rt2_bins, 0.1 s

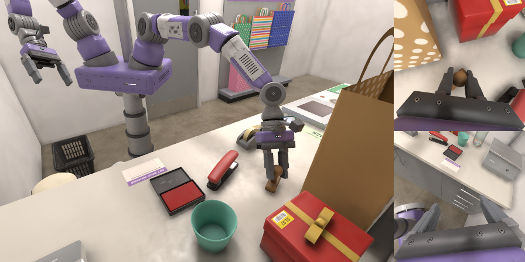R 380 -60 1134, 41 61 -68, 91 -18 38, 94. L 485 689 952, 54 17 -83, 32 -95 0, 30. Camera 951 550 1366, -83 -17 -54, -20 98 1

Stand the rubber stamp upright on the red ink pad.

0 128 128 128 128 128 128 0 128 128 137 128 128 128 214
